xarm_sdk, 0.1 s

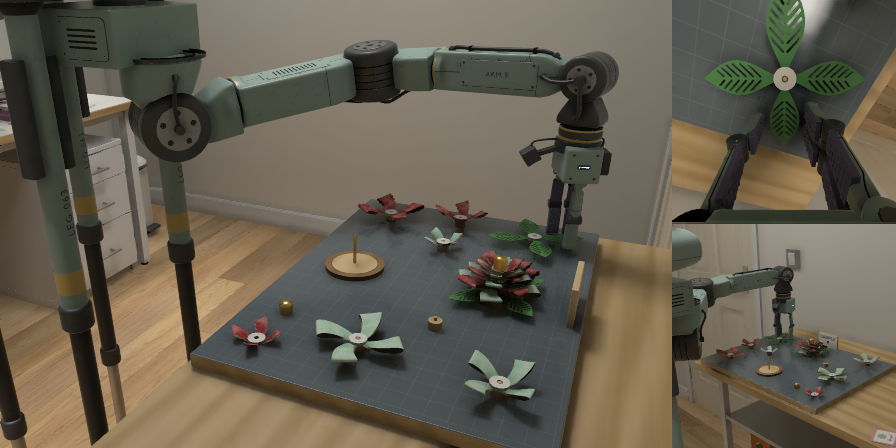R 827 213 47, 0 0 -100, -34 94 0, 44. Base. Camera 874 -784 449, -38 84 -39, 91 41 0
arm.set_servo_cartesian([826.8, 212.5, 46.9, 179.9, 0.0, -160.2])
arm.set_gripper_position(311)
base.move(0.0, 0.0, 0.0)

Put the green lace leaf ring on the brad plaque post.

arm.set_servo_cartesian([826.9, 212.4, 47.1, 179.9, 0.0, -160.2])
arm.set_gripper_position(215)
base.move(-0.1, 0.0, 0.0)
